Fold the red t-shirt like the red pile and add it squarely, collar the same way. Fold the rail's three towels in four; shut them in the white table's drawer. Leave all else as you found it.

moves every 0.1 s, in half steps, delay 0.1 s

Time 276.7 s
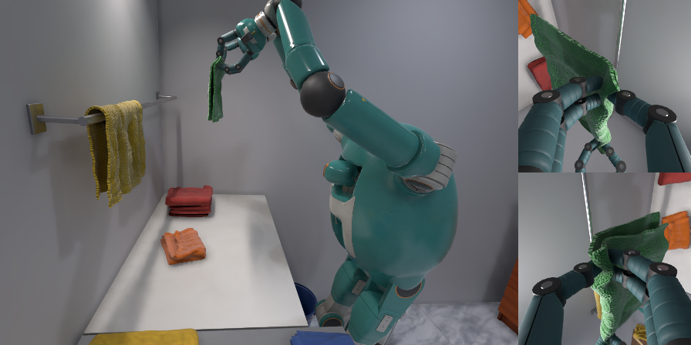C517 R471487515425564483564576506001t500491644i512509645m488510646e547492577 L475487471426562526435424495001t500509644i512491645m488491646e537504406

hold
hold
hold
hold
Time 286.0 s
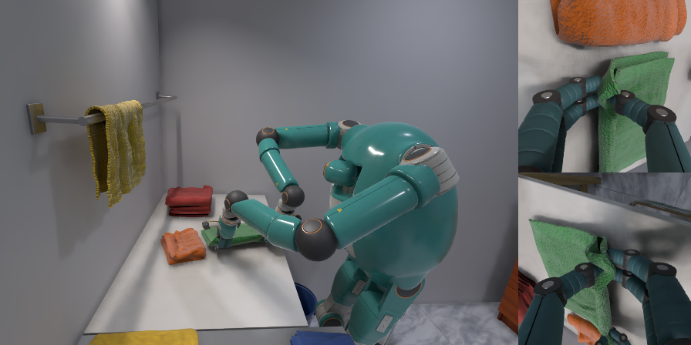C517 R520636488473588540529547416000t500493643i512509645m488509646e514551529 L476636473473586544472449582000t500508644i512491645m488491646e541581392

R506506485 L506506485
hold
hold
hold
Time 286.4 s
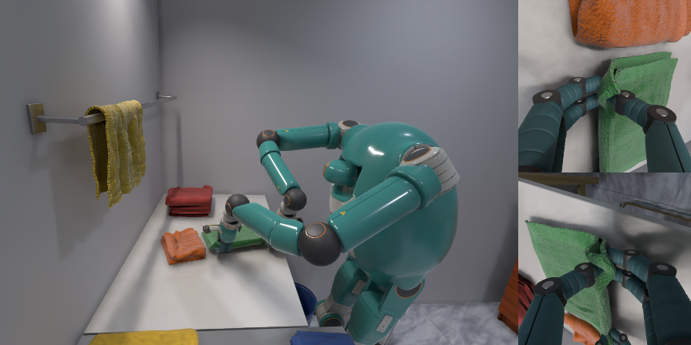C517 R521637485472588540529547416000t500493643i512509645m488509646e515553525 L477637471473586544472449582000t500508644i512491645m488491646e543582389

hold
Rt500515492i500489495m500487494 Lt500485492i500511495m500513494
Rt500501498i500501499m500499498 Lt500499498i500500499m500501498
Rt500484501i500514501m500514500 Lt500515501i500486501m500487500
Rt500479502i500518502m500519501 Lt500520502i500482501m500482501
Rt500479502i500518501m500520501 Lt500521502i500482501m500482501
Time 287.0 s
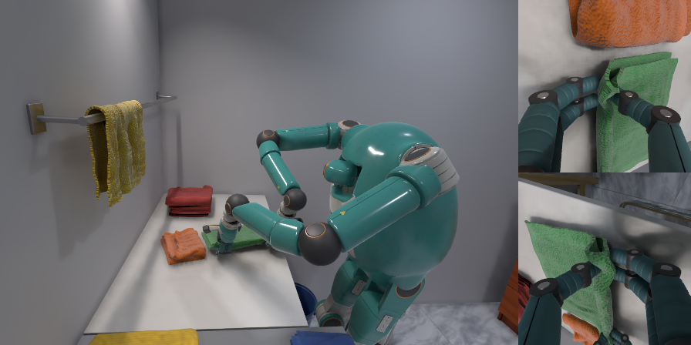C517 R521637486473588540529547416013t500485644i512516645m488515645e515553525 L477637471473586544472450582013t500515644i512485646m488485645e543582389

Rt500489501i500510501m500510501 Lt500511501i500491501m500490501
Rt500497500i500504500m500503500 Lt500503500
hold
Lm500501500
R500498500 L500498500e503506503
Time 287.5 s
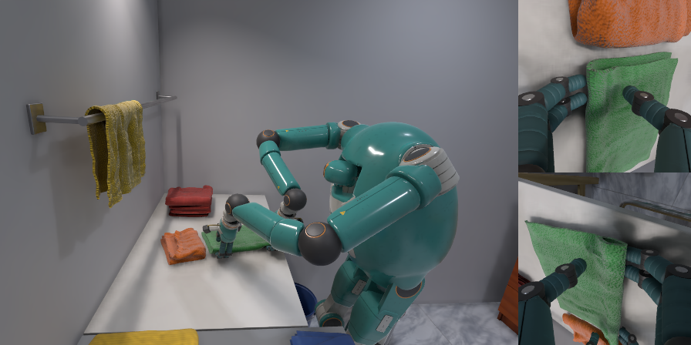C517 R521637486472588540529547416041t500471645i512528647m488528646e515553525 L477637471473586544472450582041t500529645i512472647m488472647e543582389

hold
hold
hold
L500500500
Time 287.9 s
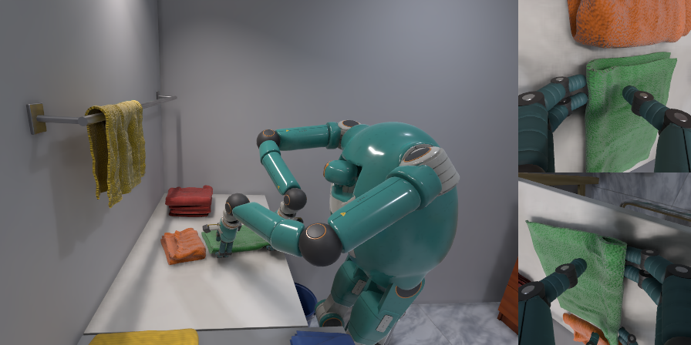C517 R521637486472588540529547416041t500471645i512529647m488528646e515553525 L477637471473586544472450582040t500529645i512472647m488472647e543583389

R500498500
L500498500
R502494493 L502492493
R506484479 L506484479
R507476470 L509478470
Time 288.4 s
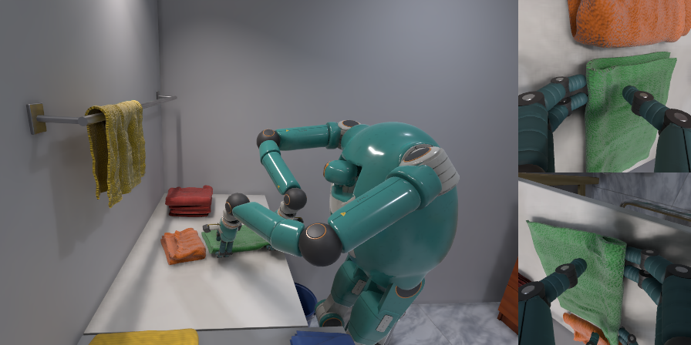C517 R521636485472588539529547416041t500471645i512529647m488528646e515553525 L477636470473586544472450582040t500529645i512472647m488472647e543582389

R507476470 L509476470
R508478479 L508476479
R509480489 L507480489
R508480497500496500500 L509482495499496498500
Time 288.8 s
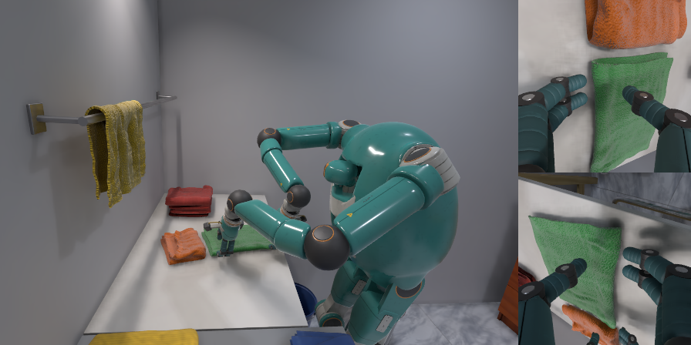C517 R523631479472588540529547416041t500471645i512528647m488528646e515551520 L479631464473586544472449582040t500529645i512472647m488472647e545580383

R505480509500492500500 L510480499499492496500
R502480518497488499500 L513480502499490496500
R500480525495484497500 L518480503496486495500
R498480532494478496500 L522480501495480491500
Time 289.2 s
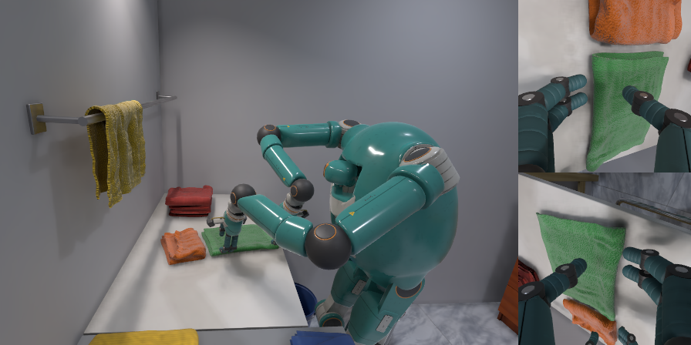C517 R524627481471588537533546418041t500471645i512528647m488528646e515547523 L482627464473587542467451581040t500529645i512472647m488472647e545578381

R495482537494472494500 L524480503494474489500
R494484540494468494500 L527482504494470489500
R493486542494466494500 L532484506494468489500
R491488543494466494500 L535490510496468489500
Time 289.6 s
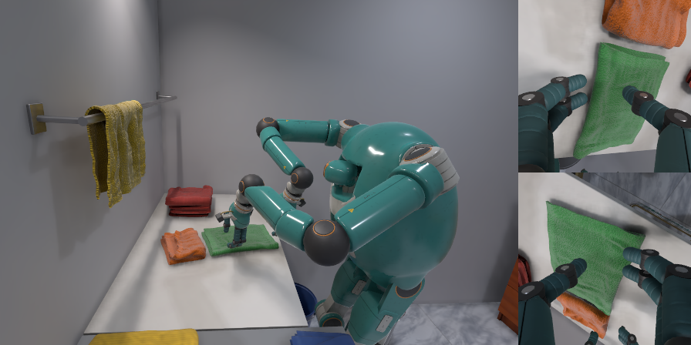C517 R523623488467591526551540424041t500471645i512529647m488528646e513542536 L487623464472590533449457574040t500529645i512472647m488472647e543577382

R492494539494468494500 L533494512496470489500
R493498536496468493500 L532498513496470489500
R495500535496468493500 L532500513498470488500
R494500534496470493500 L534500514501470489500
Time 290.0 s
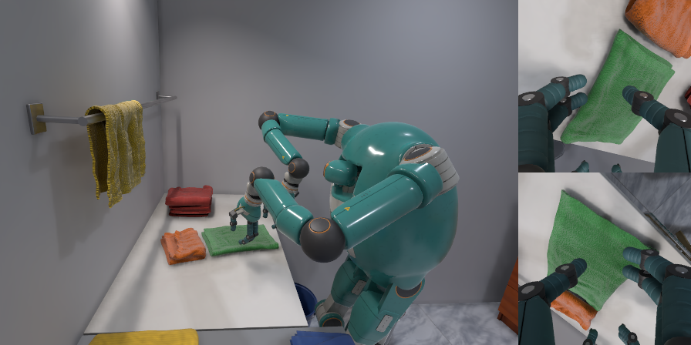C517 R521621497467593514571535439041t500471645i512529647m488528646e515537552 L494621466473593524430464561040t500529645i512472647m488472647e542577385

R494500534496470493500 L535500516501470489500
R494502534497470492500 L536502520501470489500
R494502532497468492500 L537502522499472490500
R493502530497468492500 L534502520499472490500
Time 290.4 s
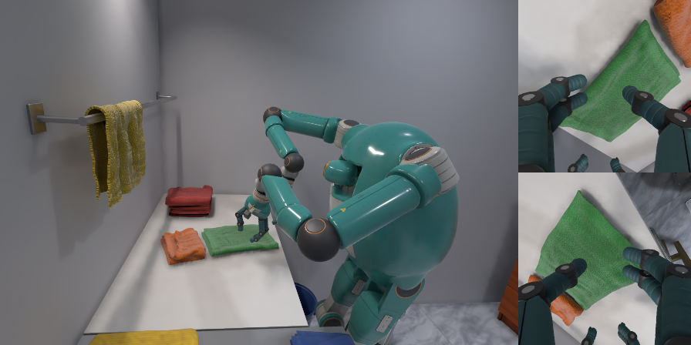C517 R520621504469595503585529456041t500471645i512529647m488528646e520533567 L502621470476595519415470543040t500529645i512472647m488472647e541580389

R494502525497470492500 L532502521501470491500
R493502523497472492500 L532504521501470491500
R492502521498472494500e523482532 L532504521502472493500
R494504519498472494500 L530502520502474493500
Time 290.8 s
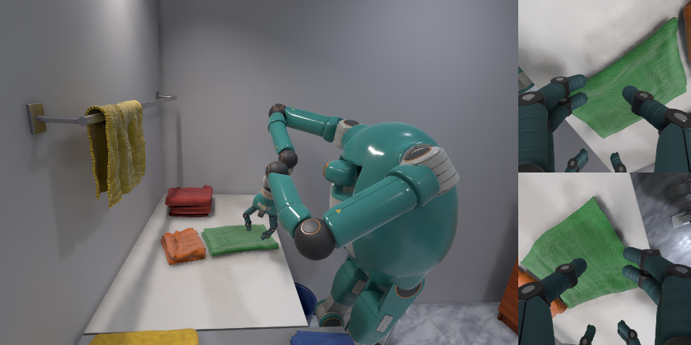C517 R518622510475597495594523477041t500471645i512529647m488528646e527530578 L510622474479597514406476522040t500529645i512472647m488472647e541583396

R492504515500474494500 L525502519502474493500
R492504513501476496500 L523504520501476496500e494494519
R493510511499476496500 L523510518501478496500e492490515
R495512510498478494500 L520512516503478495500e494494515
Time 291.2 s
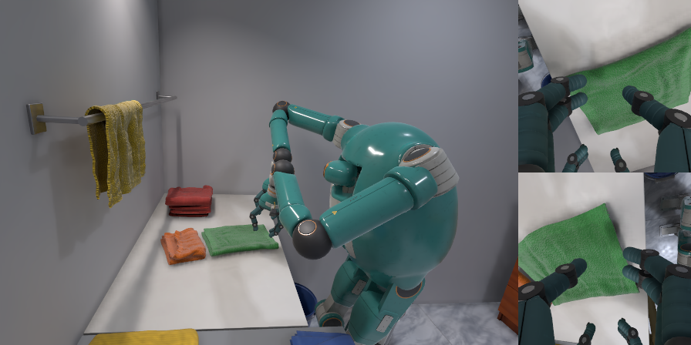C517 R517623513480598490598519496041t500471645i512529647m488528646e531528583 L516623479481597511402480503040t500529645i512472647m488472647e540585401

R494516508500478494500 L520518516502480493500e494496515
R494516506501480496500 L516516516501480496500e496496514
R496518506499482496500 L515518514501482497500e501506516
R497520505499482496500 L515518514501484497500
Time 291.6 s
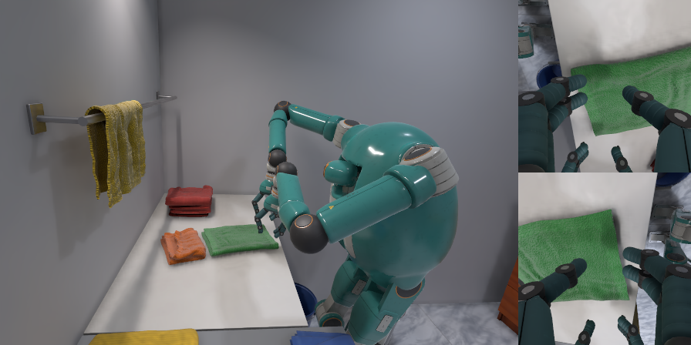C517 R516626515486598487598516513041t500471645i512529647m488528646e532528584 L520626482483598509402484487040t500529645i512472647m488472647e539584404

R497520505499484498500 L515520512501484496500
R494516502499484498500 L513518513501484497500
R496518501501484496500 L513518513501484497500
R499514503501488497500 L508512510501488497500
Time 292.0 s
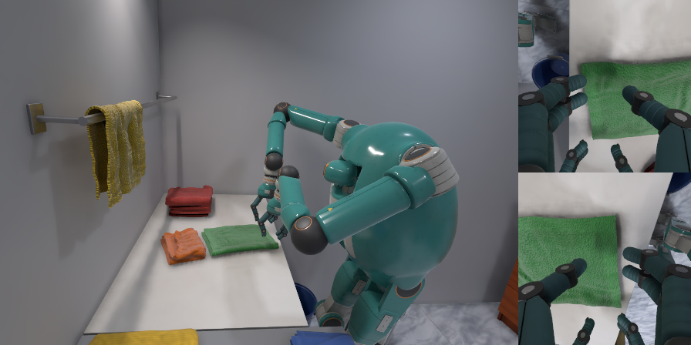C517 R515630516490598485596514525041t500471645i512529647m488528646e531529584 L523630485484598508404486475040t500529645i512472647m488472647e541588407

L504506505
R500500500
hold
hold
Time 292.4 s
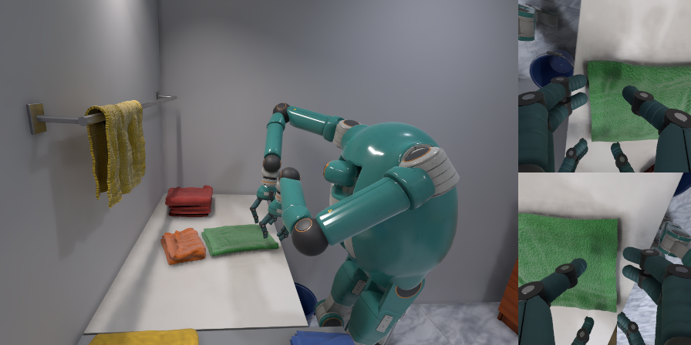C517 R515632516492598485594513530041t500471645i512529647m488528646e531530584 L524632486485598508406488469040t500529645i512472647m488472647e541589409

hold
R500504500 L500504500
R500508500 L499508503500498500500
R497512499 L499512503
R497514499 L499514503
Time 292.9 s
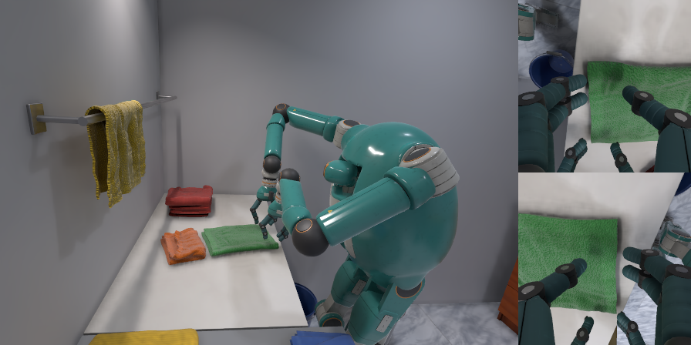C517 R515633516492598485594513530041t500471645i512529647m488528646e530530583 L524633487485599508406488469040t500529645i512472647m488472647e542590409

R498516501 L499516503501498502500
R500518500 L501518502
R500518500 L501518502
R500516500 L500518500498500501500
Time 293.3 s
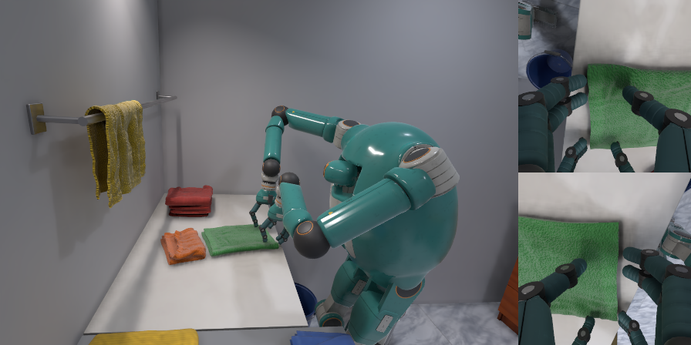C517 R514637516492598485594513530041t500471645i512529647m488528646e529533583 L524637487484598508406487468040t500529645i512472647m488472647e543591409

R500516500 L500516500
R500514500 L500514500
R500512500 L500512500
R500510500 L500510500
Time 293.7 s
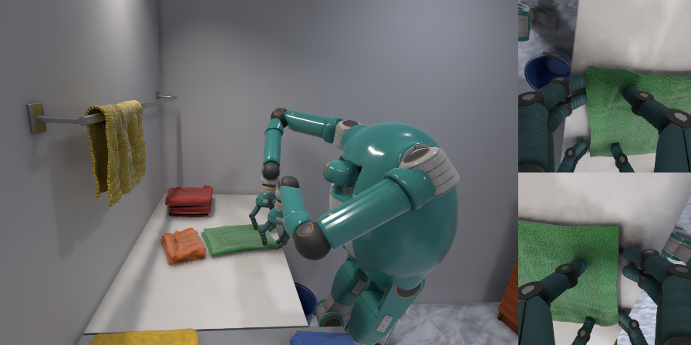C517 R514640516492599485594513530041t500471645i512528646m488528646e529535582 L524640487484598507406487468040t500529645i512472647m488472647e543592409

R500510500498498501500i500500501 L500510500
hold
Li500498501
Ri500501502 Li500497501
R496508499499500503500t500504500i500498502m500496500 Lt500496500i500501501m500504500
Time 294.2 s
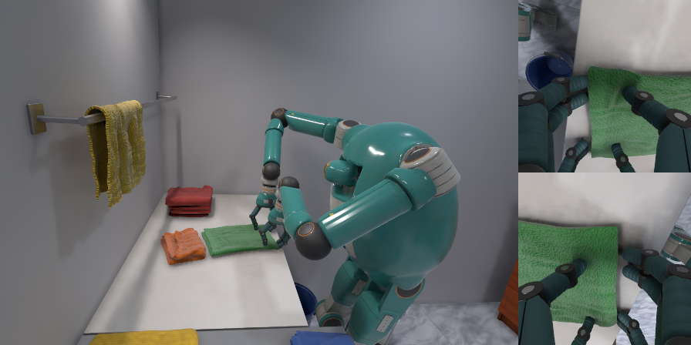C517 R515640516492599485594512531040t500471645i512527645m488528646e529536582 L524641487484598507406487468039t500529645i512474645m488472647e544592410

R496508499496500508500 L493506498499498504500i500503501m500505500
R493506498494502515500t500504500i500497501m500495500 L491506497498498507500t500496500m500505500
R491508497494502513500t500504500m500496500 L491506497498500507500t500495500m500505500
R489508497495500510500t500504500i500497501m500496500 L491506497498500507500i500502501m500505500
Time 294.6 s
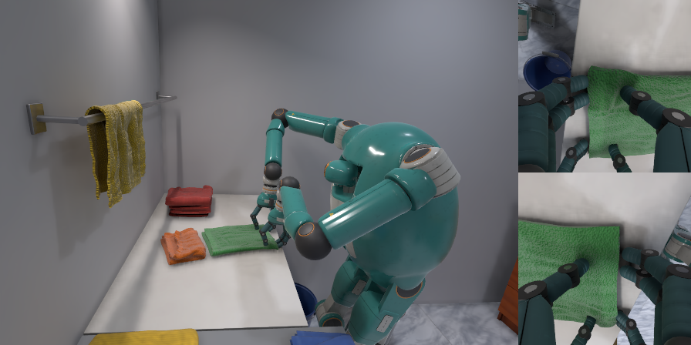C517 R515640516488598484594517530035t500474645i512527645m488525646e529536583 L524641487482598507407485467033t500526645i512476645m488476647e543592410

R489508497497500509500t500504500m500496500 L490506495498500507500t500496500i500502501m500505500
R489508499497500509500t500504500i500498501m500496500 L490506495498500507500t500495500i500502501m500505500
R491508499495500510500t500504500i500498502m500496500 L490506495498500507500i500502501m500505500
R491508499496500512500t500504500m500496500 L491506497497500509500t500496500i500502502m500505500
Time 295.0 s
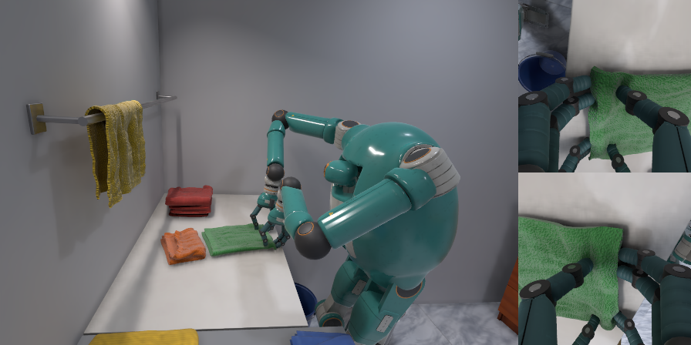C517 R513640515482597482593523530026t500479645i512523645m488520646e530538584 L523641487479598505407481468024t500521645i512478645m488482647e543592410

R491508499496500512500t500504500i500499502m500496500 L491506497496498512500t500496500m500505500e496492501
R491508499494500513500t500504500i500499502m500496500 L491506497496498512500t500496500i500502502m500506500e492486501
R491506499496502512500t500504500i500500502m500496500 L491506497497500511500t500496500i500502501m500506499e490484501
R492506501497502509500t500504500i500500502m500495500 L492508496497500509500t500495500i500502501m500506500e490486501
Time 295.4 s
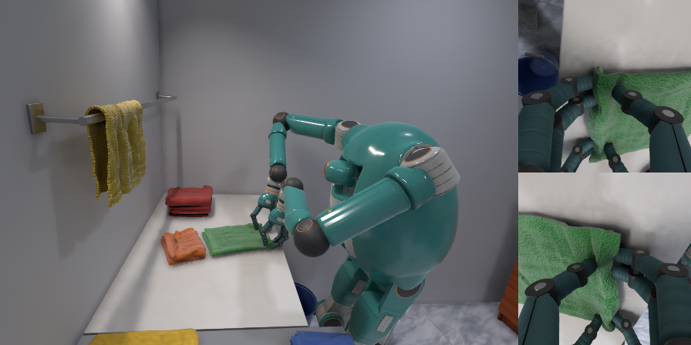C517 R512640515474594479591531529015t500484645i512517644m488516646e532541586 L521640486472596503409474467014t500516645i512483645m488487647e542590410

R494504500t500504500i500500502m500495500 L492506496498500507500t500495500i500502502m500506500
Rt500504500i500500502m500495500 Lt500495500i500502502m500506500
Rt500504500i500500502m500495500 Lt500498499i500502501m500507499
Rt500504500i500499502m500495500 Li500503501m500508499
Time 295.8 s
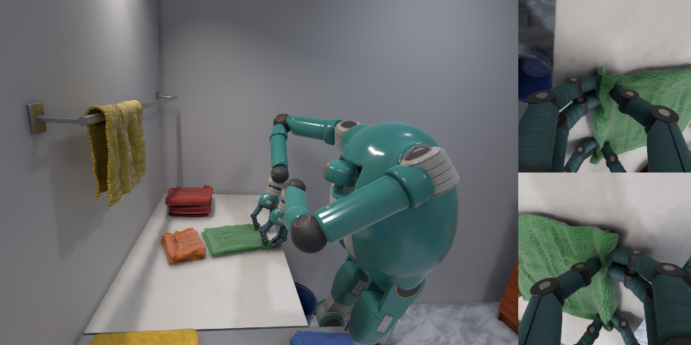C517 R511640514470593478589535528007t500488645i512513645m488511647e532542587 L521641486467595502410470468008t500514647i512487646m488491648e541588410

Rt500504500i500499502m500494500 Li500504501m500509499
Rt500505500i500498501m500494499
Rt500506500i500497501m500493499 Lt500497499i500504501m500503498
Rt500501499i500497501m500492499 Li500505501
